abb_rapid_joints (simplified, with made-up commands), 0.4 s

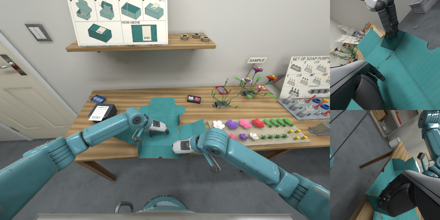R joints 28 36 -51 128 37 -71 -30, 362 -79 59, 33 -11 -94, 6 99 -10, 0, tips 15 39 124, 21 50 125, 3 51 126. L joints 51 26 -67 90 64 -53 -33, 467 30 16, 12 1 -99, -15 99 -1, 56, tips 15 3 124, 14 -92 125, 6 -44 69. Torso joints 311. Base. Head 0 48. Camera 144 0 585, 67 0 -74, 0 -100 0
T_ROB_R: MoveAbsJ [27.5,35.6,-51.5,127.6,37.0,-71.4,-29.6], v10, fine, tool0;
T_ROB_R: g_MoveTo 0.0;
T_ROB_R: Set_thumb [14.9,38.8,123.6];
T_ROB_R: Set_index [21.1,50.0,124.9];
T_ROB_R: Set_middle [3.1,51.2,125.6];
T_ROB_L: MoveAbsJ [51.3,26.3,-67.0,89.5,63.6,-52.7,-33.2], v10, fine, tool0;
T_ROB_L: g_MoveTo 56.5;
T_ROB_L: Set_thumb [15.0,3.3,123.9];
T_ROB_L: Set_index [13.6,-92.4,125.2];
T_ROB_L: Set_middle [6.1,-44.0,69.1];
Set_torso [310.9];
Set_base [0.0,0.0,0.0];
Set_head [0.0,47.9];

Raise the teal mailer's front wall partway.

T_ROB_R: MoveAbsJ [30.9,34.7,-50.3,126.6,39.8,-73.3,-30.1], v60, fine, tool0;
T_ROB_R: Set_thumb [21.0,76.7,101.6];
T_ROB_R: Set_index [18.1,25.9,110.8];
T_ROB_R: Set_middle [5.4,36.6,116.9];
T_ROB_L: MoveAbsJ [50.2,26.1,-67.5,87.3,64.4,-51.4,-35.6], v30, fine, tool0;
T_ROB_L: g_MoveTo 40.9;
T_ROB_L: Set_thumb [15.2,-3.3,125.1];
T_ROB_L: Set_index [15.1,-91.2,126.4];
T_ROB_L: Set_middle [6.1,-44.0,70.1];
Set_base [0.0,0.2,0.0];
Set_head [0.0,47.8];
